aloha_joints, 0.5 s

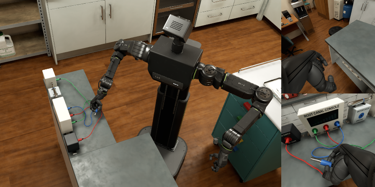R joints -48 38 17 127 19 -48 115, 328 -368 52, 55 49 -68, 26 -87 -42, 2, tips 13 28 90, 16 47 92, 6 38 53, -9 36 47, -18 35 43. L joints 79 93 -92 113 -100 50 -110, 440 399 202, -1 -52 -85, -77 -54 34, 18, tips 13 -18 90, 14 -61 92, 5 -36 62, -9 -34 55, -18 -33 50. Torso joints 851. Base. Camera 1400 335 1670, -62 -24 -74, -43 90 7
[1.372, 1.621, -1.606, 1.967, -1.745, 0.879, -1.923, 0.23, 0.013, -0.018, 0.090, 0.014, -0.061, 0.092, 0.005, -0.036, 0.062, -0.009, -0.034, 0.055, -0.018, -0.033, 0.050, -0.836, 0.669, 0.295, 2.216, 0.339, -0.832, 2.012, 0.02, 0.013, 0.028, 0.090, 0.016, 0.047, 0.092, 0.006, 0.038, 0.053, -0.009, 0.036, 0.047, -0.018, 0.035, 0.043, 0.851, 0.000, 0.000, 0.000]

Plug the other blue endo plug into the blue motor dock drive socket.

[1.371, 1.620, -1.607, 1.967, -1.747, 0.878, -1.922, 0.22, 0.014, -0.018, 0.090, 0.014, -0.061, 0.091, 0.005, -0.037, 0.062, -0.009, -0.034, 0.055, -0.018, -0.033, 0.050, -0.940, 0.665, 0.595, 2.003, 0.733, -0.831, 2.023, 0.00, 0.018, 0.053, 0.073, 0.021, 0.024, 0.073, 0.006, 0.038, 0.053, -0.009, 0.036, 0.047, -0.018, 0.035, 0.043, 0.851, 0.000, 0.000, 0.000]
